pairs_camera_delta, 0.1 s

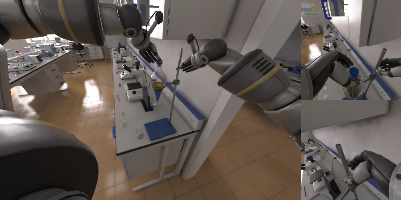R 150 -167 505, -58 19 79, 67 -43 60, 27, tips 13 20 104, 17 60 105, 4 59 105, -10 59 102, -23 63 92. L 36 -182 453, 61 55 57, 23 56 -79, 41, tips 13 -12 105, 17 -65 105, 4 -67 105, -10 -67 102, -23 -69 92. Camera 607, 0 -82 -58

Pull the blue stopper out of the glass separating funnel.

R: position x=-4 y=+2 z=+5 grip=-8 thumb thumb_x=+0 thumb_y=+4 thumb_z=+0 index index_x=+0 index_y=-5 index_z=+0 middle middle_x=+0 middle_y=-5 middle_z=+0 ring ring_x=+0 ring_y=-5 ring_z=+0 little little_x=+0 little_y=-4 little_z=+0 | L: position x=+4 y=+3 z=+4 grip=-19 thumb thumb_x=+0 thumb_y=-11 thumb_z=+0 index index_x=+0 index_y=+11 index_z=+0 middle middle_x=+0 middle_y=+11 middle_z=+0 ring ring_x=+0 ring_y=+11 ring_z=+0 little little_x=+0 little_y=+9 little_z=+0
